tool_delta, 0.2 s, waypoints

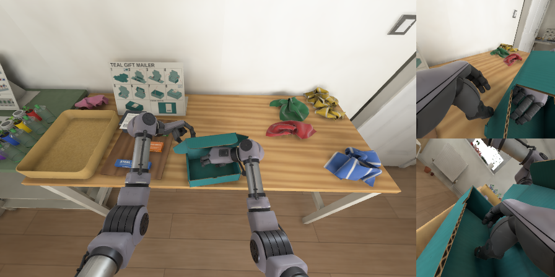R 7 677 374, -39 90 18, -92 -39 -3, 53, tips 13 9 124, 23 76 125, 5 77 126, -11 40 66, -27 37 60. L -79 575 446, 60 77 -23, -47 10 -88, 36, tips 8 -14 124, 22 -64 124, 5 -66 124, -11 -40 63, -27 -38 57. Base. Head 0 52. Camera 1529, 0 79 62, 100 0 0

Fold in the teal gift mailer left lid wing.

R510497515496502501501t506500501i500500500m500500500r500501500l500501499 L504498508502501500485t507486499i500500500m500500500r500500500l500500501 B500500500
